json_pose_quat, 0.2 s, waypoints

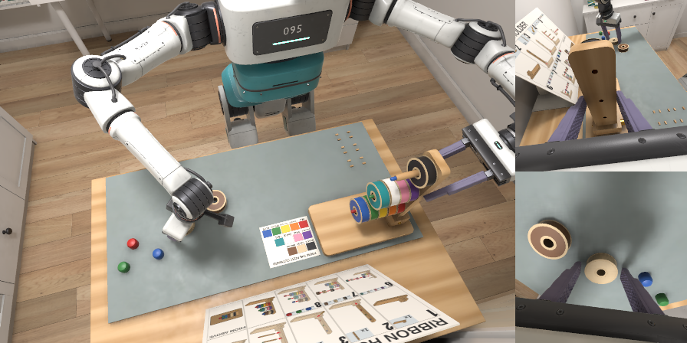R 468 -383 33, -22 -26 -94, 76 -65 0, 79. L 578 175 196, 0 -82 -57, -100 0 0, 60. Base. Camera 779 -252 799, -47 12 -88, 25 97 -1
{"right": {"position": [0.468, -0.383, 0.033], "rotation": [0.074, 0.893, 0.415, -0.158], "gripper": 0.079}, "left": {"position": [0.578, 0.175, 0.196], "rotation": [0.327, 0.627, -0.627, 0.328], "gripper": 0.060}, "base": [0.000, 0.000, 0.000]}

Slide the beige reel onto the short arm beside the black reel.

{"right": {"position": [0.468, -0.382, 0.028], "rotation": [0.070, 0.893, 0.416, -0.156]}, "left": {"position": [0.579, 0.176, 0.196], "rotation": [0.324, 0.628, -0.628, 0.325], "gripper": 0.050}}
